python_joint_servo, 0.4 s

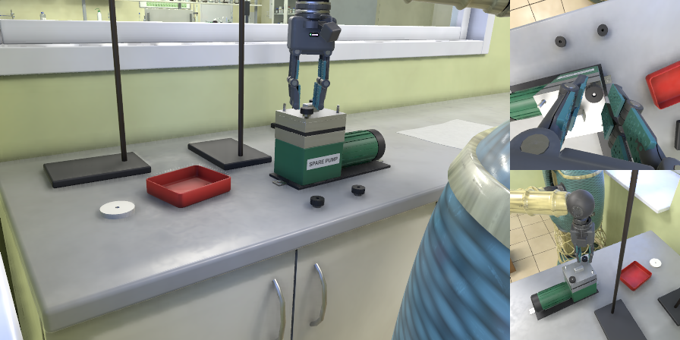R joints 134 51 67 105 -61 -95 -99, 665 -260 181, 1 0 -100, 51 86 1, 32. Torso joints 446. Camera 33 302 320, 77 -54 -32, -57 -82 2
arm.servo_j([2.345, 0.893, 1.166, 1.841, -1.073, -1.655, -1.729])
arm.gripper.move(0.032)
torso.move(0.446)

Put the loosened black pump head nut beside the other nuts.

arm.servo_j([2.439, 0.863, 1.046, 1.837, -1.027, -1.599, -0.939])
